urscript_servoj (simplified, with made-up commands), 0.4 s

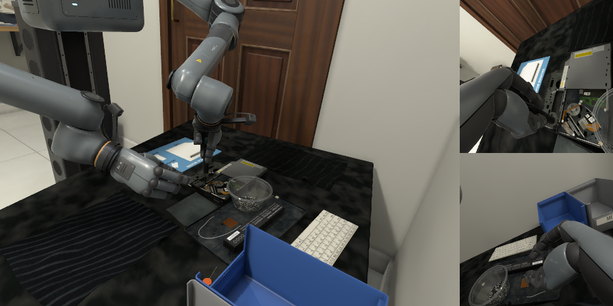R joints 28 62 -70 110 143 27 -8, 515 -104 642, 30 81 -50, 94 -35 1, 8, tips 17 29 123, 25 64 125, 6 44 75, -13 40 67. L joints 66 20 -88 75 91 -103 -156, 455 57 619, -8 -2 -100, 70 -71 -4, 8, tips 16 -34 123, 24 -57 124, 6 -59 124, -14 -43 56. Torso joints 526. Base. Camera 883 -468 960, -50 74 -44, 81 59 7
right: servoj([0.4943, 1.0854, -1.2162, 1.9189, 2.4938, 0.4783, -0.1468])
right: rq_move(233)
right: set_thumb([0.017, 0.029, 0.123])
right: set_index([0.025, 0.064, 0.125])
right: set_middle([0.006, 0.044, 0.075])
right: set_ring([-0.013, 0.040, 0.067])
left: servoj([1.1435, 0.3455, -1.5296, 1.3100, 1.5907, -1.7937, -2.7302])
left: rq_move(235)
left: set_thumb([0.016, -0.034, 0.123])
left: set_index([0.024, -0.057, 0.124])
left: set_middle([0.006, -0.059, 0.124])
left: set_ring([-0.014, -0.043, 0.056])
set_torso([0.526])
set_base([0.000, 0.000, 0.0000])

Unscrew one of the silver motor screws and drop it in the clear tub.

right: set_index([0.025, 0.063, 0.125])
right: set_middle([0.006, 0.044, 0.074])
left: servoj([1.1397, 0.3386, -1.5324, 1.2979, 1.5864, -1.7899, -2.7358])
left: rq_move(255)
left: set_thumb([0.021, -0.069, 0.106])
left: set_index([0.023, -0.039, 0.115])
left: set_middle([0.006, -0.039, 0.112])
left: set_ring([-0.013, -0.042, 0.057])
